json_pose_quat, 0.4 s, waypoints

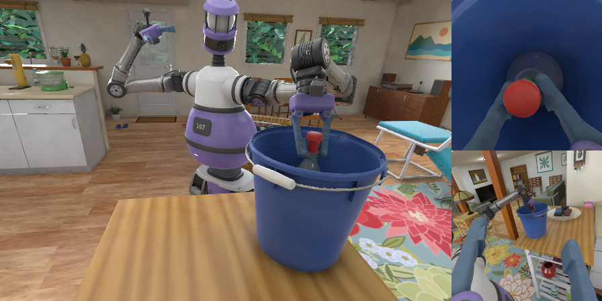R 273 -120 1431, 26 96 -7, 86 -27 -43, 100. L 492 622 1180, 33 27 -90, 63 -77 0, 25. Camera 999 756 1379, -75 -54 -39, -60 80 3
{"right": {"position": [0.273, -0.120, 1.431], "rotation": [0.522, -0.665, -0.305, -0.438], "gripper": 0.100}, "left": {"position": [0.492, 0.622, 1.180], "rotation": [0.075, -0.919, -0.328, -0.206], "gripper": 0.025}}

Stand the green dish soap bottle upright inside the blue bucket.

{"right": {"position": [0.273, -0.121, 1.432]}, "left": {"position": [0.496, 0.629, 1.108], "rotation": [0.071, -0.919, -0.326, -0.212], "gripper": 0.015}}
